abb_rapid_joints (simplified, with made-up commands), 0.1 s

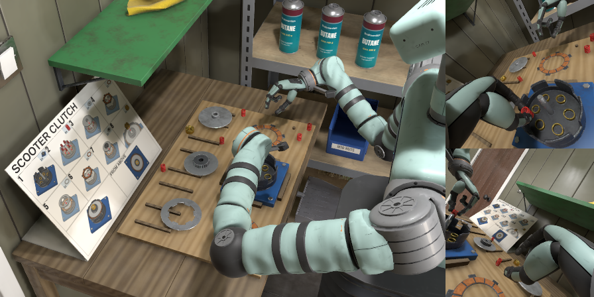R joints 8 12 41 103 112 -103 -17, 426 -352 116, 36 54 -76, 72 35 60, 14, tips 13 20 104, 13 58 105, 5 36 63. L joints 66 22 -69 97 62 -65 67, 428 -120 105, -11 -18 -98, -72 69 -5, 2, tips 12 -30 104, 13 -51 105, 5 -38 53. Torso joints 277. Base. Camera 155 795 1043, 26 -69 -68, -94 -35 0
T_ROB_R: MoveAbsJ [8.4,12.4,41.3,102.7,112.2,-102.7,-17.3], v10, fine, tool0;
T_ROB_R: g_MoveTo 14.3;
T_ROB_R: Set_thumb [12.8,20.3,104.5];
T_ROB_R: Set_index [12.8,58.0,105.0];
T_ROB_R: Set_middle [5.2,36.4,62.5];
T_ROB_L: MoveAbsJ [66.1,22.4,-68.9,97.2,61.6,-65.0,67.5], v10, fine, tool0;
T_ROB_L: g_MoveTo 2.4;
T_ROB_L: Set_thumb [12.5,-29.5,104.4];
T_ROB_L: Set_index [12.9,-51.1,105.5];
T_ROB_L: Set_middle [5.5,-37.9,53.3];
Set_torso [277.4];
Set_base [0.0,0.0,0.0];

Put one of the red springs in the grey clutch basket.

T_ROB_R: g_MoveTo 14.7;
T_ROB_R: Set_thumb [13.0,20.0,104.5];
T_ROB_R: Set_index [12.7,58.2,105.0];
T_ROB_R: Set_middle [5.1,36.7,62.2];
T_ROB_L: MoveAbsJ [65.9,22.3,-69.0,96.9,61.3,-64.6,67.3], v30, fine, tool0;
T_ROB_L: g_MoveTo 0.0;
T_ROB_L: Set_thumb [12.7,-37.8,101.7];
T_ROB_L: Set_index [13.9,-43.3,103.2];
T_ROB_L: Set_middle [5.5,-37.4,53.8];
Set_base [0.0,-0.1,0.0];
